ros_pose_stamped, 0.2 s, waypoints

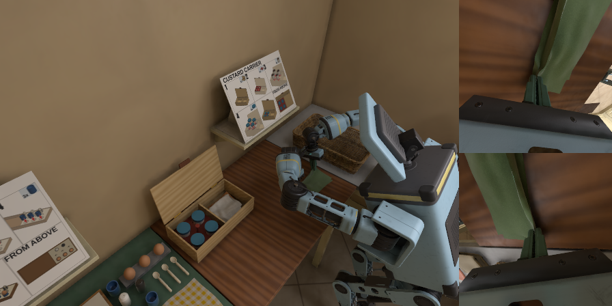R 517 -142 27, -29 0 -96, 96 0 -29, 2. L 518 60 27, -29 0 -96, -96 0 29, 2. Base. Camera 84 1054 1141, 51 -57 -65, -75 -67 0
right_pose: {position: {x: 0.5169, y: -0.1418, z: 0.0268}, orientation: {x: -0.698, y: -0.701, z: 0.105, w: 0.106}}
right_gripper: {position: 0.0023}
left_pose: {position: {x: 0.5183, y: 0.0597, z: 0.0268}, orientation: {x: 0.701, y: -0.698, z: -0.103, w: 0.105}}
left_gripper: {position: 0.0020}
base: {forward: 0.0000, left: 0.0000, turn_left: 0.000}

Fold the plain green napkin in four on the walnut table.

right_pose: {position: {x: 0.5203, y: -0.1427, z: 0.0239}, orientation: {x: -0.699, y: -0.701, z: 0.103, w: 0.099}}
right_gripper: {position: 0.0051}
left_pose: {position: {x: 0.5210, y: 0.0596, z: 0.0239}, orientation: {x: 0.701, y: -0.699, z: -0.097, w: 0.102}}
left_gripper: {position: 0.0000}
base: {forward: 0.0000, left: 0.0002, turn_left: 0.000}
